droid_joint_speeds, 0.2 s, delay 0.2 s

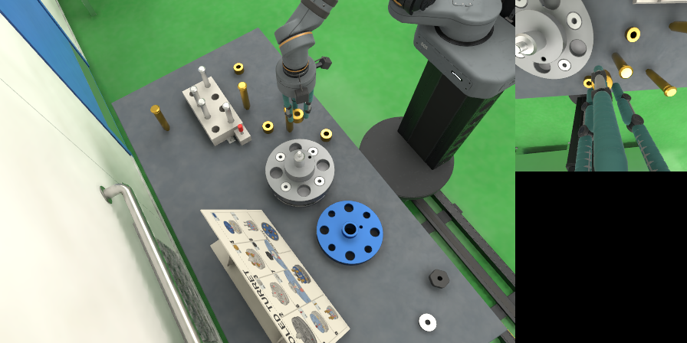R joints 43 -49 34 99 -15 56 -51, 555 -72 186, -1 0 -100, 66 -75 0, 37. Torso joints 819. Base. Camera 876 463 1122, -12 -42 -90, -86 49 -11

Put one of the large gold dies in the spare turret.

[-0.10, 0.00, 0.42, -0.11, 0.13, -0.40, 0.30, 0.78, 0.000, 0.000, 0.000, 0.00]
